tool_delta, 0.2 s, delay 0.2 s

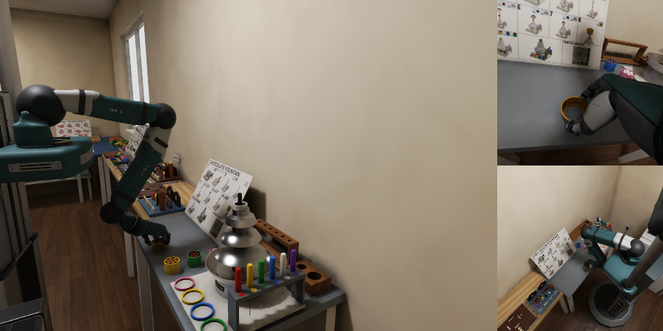R -345 537 1048, -5 87 50, 99 0 10, 30, tips 15 15 124, 15 78 126, 7 44 70. Base. Camera 564, 0 22 98, 100 0 0

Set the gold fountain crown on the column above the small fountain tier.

R514511463498500504485t501516498i501483497m500500495 B500500500
